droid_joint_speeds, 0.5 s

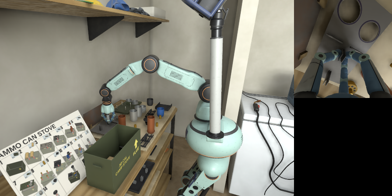R joints -12 55 67 -14 50 -159, 635 99 53, 9 -15 -98, -100 -1 -9, 5, tips 0 -13 147, 5 7 144, -5 7 143. Torso joints 303. Base. Camera -65 1107 659, 35 -87 -34, -93 -37 0

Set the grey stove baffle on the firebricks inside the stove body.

[-0.02, -0.30, -0.02, 0.05, 0.32, -0.07, 0.81, 0.000, 0.000, 0.000, 0.000, 0.000, 0.000, 0.000, 0.000, 0.000, 0.000, 0.000, 0.000, 0.000]
